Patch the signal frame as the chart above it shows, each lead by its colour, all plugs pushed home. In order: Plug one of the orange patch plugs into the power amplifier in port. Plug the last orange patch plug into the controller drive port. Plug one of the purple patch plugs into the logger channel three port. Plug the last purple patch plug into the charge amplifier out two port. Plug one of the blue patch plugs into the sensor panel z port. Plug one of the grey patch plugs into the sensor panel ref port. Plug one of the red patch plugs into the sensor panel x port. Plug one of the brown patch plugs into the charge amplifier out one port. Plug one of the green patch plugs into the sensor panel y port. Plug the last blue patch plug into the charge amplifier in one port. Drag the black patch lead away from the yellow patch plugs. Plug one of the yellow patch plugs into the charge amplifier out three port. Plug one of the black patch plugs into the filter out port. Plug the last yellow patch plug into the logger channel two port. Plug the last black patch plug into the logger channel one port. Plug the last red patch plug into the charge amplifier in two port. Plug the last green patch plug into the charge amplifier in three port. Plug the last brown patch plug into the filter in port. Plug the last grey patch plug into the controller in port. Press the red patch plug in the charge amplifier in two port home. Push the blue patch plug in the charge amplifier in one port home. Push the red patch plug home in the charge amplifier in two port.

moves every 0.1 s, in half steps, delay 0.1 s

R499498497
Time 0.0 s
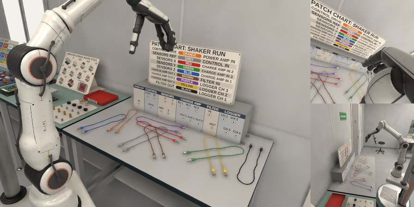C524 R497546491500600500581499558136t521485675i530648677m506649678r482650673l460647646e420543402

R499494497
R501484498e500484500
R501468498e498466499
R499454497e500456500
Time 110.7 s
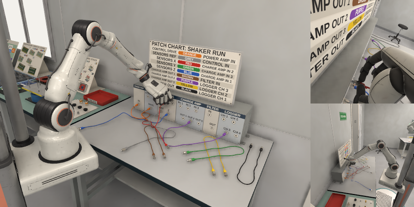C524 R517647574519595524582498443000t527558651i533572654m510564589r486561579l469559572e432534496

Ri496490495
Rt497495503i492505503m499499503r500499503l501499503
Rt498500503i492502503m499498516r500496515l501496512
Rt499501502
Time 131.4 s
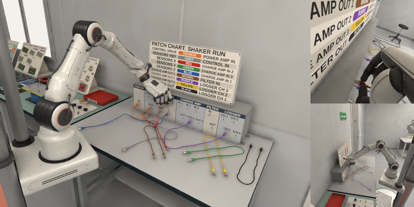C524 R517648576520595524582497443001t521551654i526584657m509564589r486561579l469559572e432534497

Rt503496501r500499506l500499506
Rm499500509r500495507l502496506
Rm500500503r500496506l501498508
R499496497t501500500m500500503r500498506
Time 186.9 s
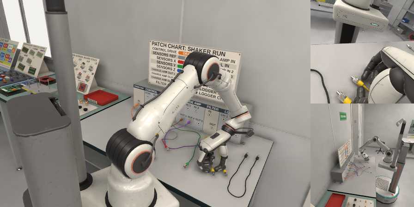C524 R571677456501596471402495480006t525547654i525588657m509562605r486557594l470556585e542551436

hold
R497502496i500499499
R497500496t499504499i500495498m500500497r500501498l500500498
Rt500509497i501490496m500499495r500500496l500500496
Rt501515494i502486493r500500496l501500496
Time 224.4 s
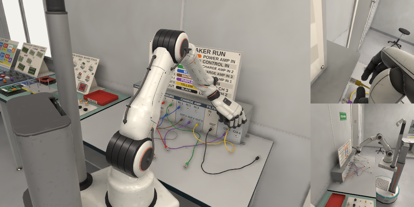C524 R603645511520595524582497442007t524546655i525587656m509562605r486558592l469555584e514533435

R514468453501500494500l501500501
R545490440502502487500
R561524426500504491500
R563554417498506499500
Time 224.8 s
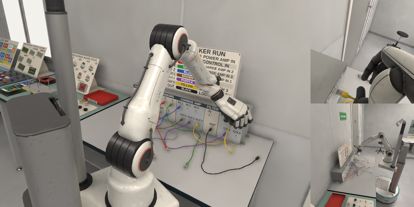C524 R611643499526594524581493441007t524546655i525587656m509562605r486557594l470555585e515529429

R559580417497506505500
R551590429496502507500
R544588443496498507500
R537572460497494505500
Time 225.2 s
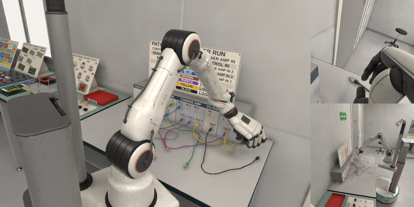C524 R622662484521595522580496441007t524546655i525587656m509562605r486557594l470555585e526535430

R522538478
R506512492
hold
hold
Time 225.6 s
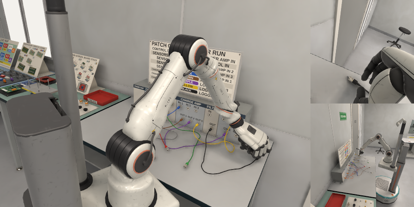C524 R625667481519596522582497442007t524546655i525587656m509562605r486557594l470555585e529537430

R522514500500494500500
R543532499500490500500
R537540498499492502500
R516534499500496500500
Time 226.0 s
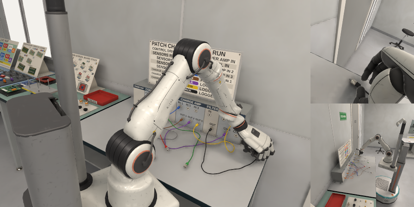C524 R631672481518596522584497446007t524546655i525587656m509562605r486557594l470555585e532540431

R503524499501498498500
R499520497
R501512498
R501508498
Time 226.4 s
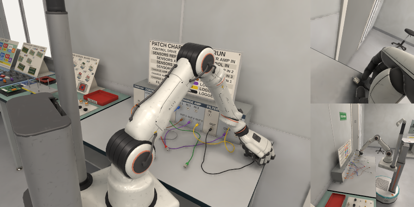C524 R632677481517596522585497447007t524546655i525587656m509562605r486557594l470555585e536543433

R498504499
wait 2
R499502497t500501500i500498500
R499500497t500502499i500497499r500500499l500500499
Rt501507498i502492497m500500496r500500496l500501497
Rt501513495i502487494m500499495l501500496
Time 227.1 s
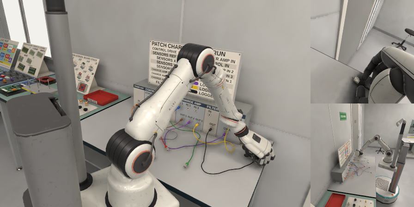C524 R632678481517596522585497447002t525549653i526584655m509562604r486558592l470555584e536544433

Rt502515494i503486493r500500496l501501496
R498496499t501510496i501491496m500500495r500500496l501501496
R498494499t502511496i502490496r500500496
R499490497t502512495i502489495m500500496r500501496l501501497
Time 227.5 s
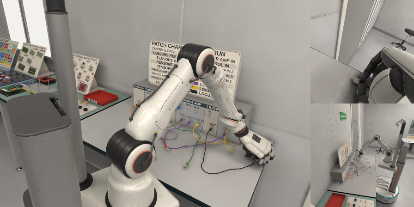C524 R632678481517596522585497447000t525553653i526581654m509561598r486558588l470556579e536544433

R495488491i502488495m500500496r500501496l500501497
R491488487t502513494i502487494m500500496r500501496l500501497
R487484480t501514494m500500496r500501496l500501497
R486476478t502515493i503486493m500501496r500501497l500501497
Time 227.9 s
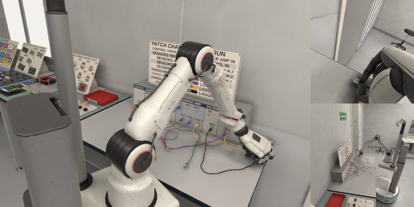C524 R631676480518596522585497447000t525553653i526580655m509562593r486558583l470558575e535542432

R488458479r499501497
R489440486500502500500m500502498r499502498l500501498
R477430493505514498500
R458428499513528495500
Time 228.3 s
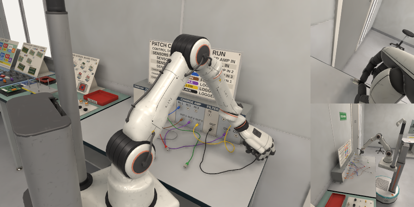C524 R627664476520595523583497444000t524554654i527580656m509563589r486560580l469559572e528534426

R441420502516536495500
R426416501514540494500
R411422500513536497500
R400438499509530500500
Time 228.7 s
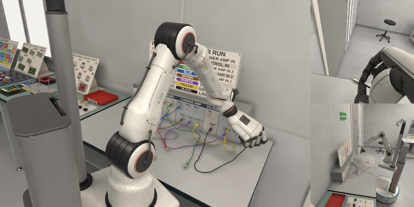C524 R613646477532591527564501423000t524554654i527580656m509564589r485560580l469559572e514525421

R390466501503520504500
R392494516498508508500
R419498551497492505500
R454490589500476500500
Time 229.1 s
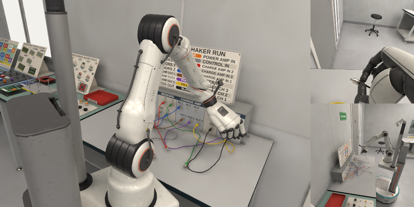C524 R591641482532591526559502419000t524554654i527580656m509564589r485560580l469559572e504522419

R476498607499466497500
R486512609497462496500
R487534589494466499500
R484546564490472502500
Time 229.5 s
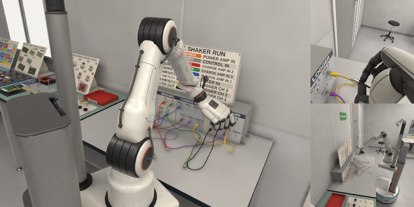C524 R587644504527591530577498436000t524554654i527580656m509564589r485560580l469559572e505526428

R488532532495484502500
hold
hold
hold
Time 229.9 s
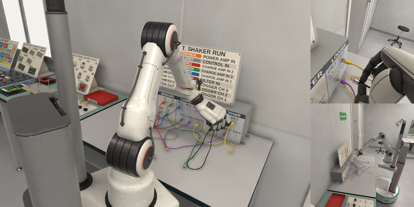C524 R585649508525593529581497441000t524554654i527580656m509564589r485560580l469559572e506528431

Rt504515492
R502498501499500502500
R511496514496500504500
R522496529489502508500
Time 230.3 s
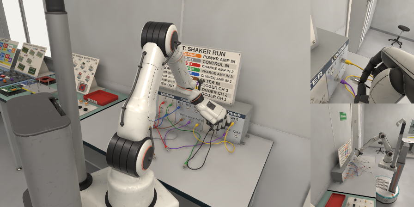C524 R585649509524593528581497441000t525554654i527580656m509564589r485560580l469559572e506528431

R528498538489502508500
R527498540492500507500
R521498530
R515498519
